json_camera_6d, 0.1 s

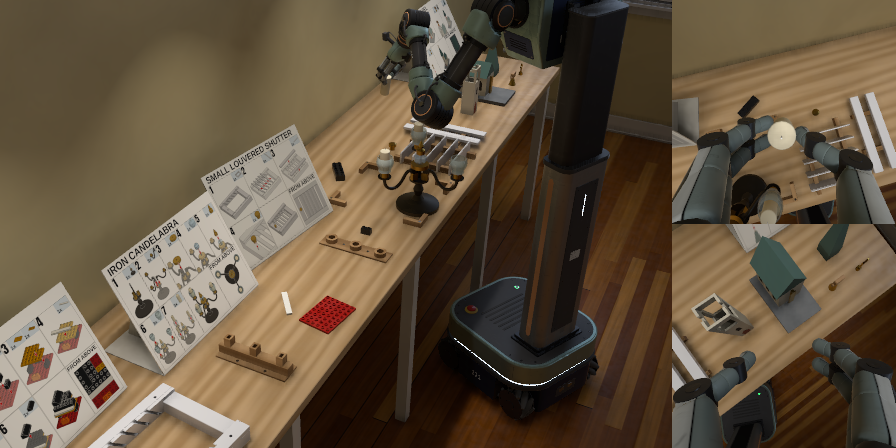R 669 -667 3179, -13 60 79, 87 -31 38, 62, tips 0 -40 146, 12 39 147, -12 39 147. L 169 -479 2767, -32 60 73, 70 -37 61, 22, tips 0 19 145, 12 -19 146, -12 -21 146. Base. Camera 1424, 0 -84 -54
{"right": {"position": [0.669, -0.667, 3.179], "rotation": [-0.470, -0.741, 0.480, 0.873, -0.308, 0.379], "gripper": 0.062, "thumb": [0.000, -0.040, 0.146], "index": [0.012, 0.039, 0.147], "middle": [-0.012, 0.039, 0.147]}, "left": {"position": [0.169, -0.479, 2.767], "rotation": [-0.635, -0.711, 0.303, 0.702, -0.365, 0.612], "gripper": 0.022, "thumb": [0.000, 0.019, 0.145], "index": [0.012, -0.019, 0.146], "middle": [-0.012, -0.021, 0.146]}, "base": [0.000, 0.000, 0.000]}

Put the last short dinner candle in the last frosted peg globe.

{"right": {"position": [0.672, -0.667, 3.174], "rotation": [-0.469, -0.743, 0.477, 0.873, -0.307, 0.380], "gripper": 0.063, "thumb": [0.000, -0.040, 0.146], "index": [0.012, 0.039, 0.147], "middle": [-0.012, 0.039, 0.147]}, "left": {"position": [0.172, -0.479, 2.763], "rotation": [-0.632, -0.715, 0.300, 0.702, -0.364, 0.612], "gripper": 0.008, "thumb": [0.000, 0.012, 0.143], "index": [0.012, -0.013, 0.144], "middle": [-0.012, -0.015, 0.145]}, "base": [-0.030, -0.019, 0.076]}
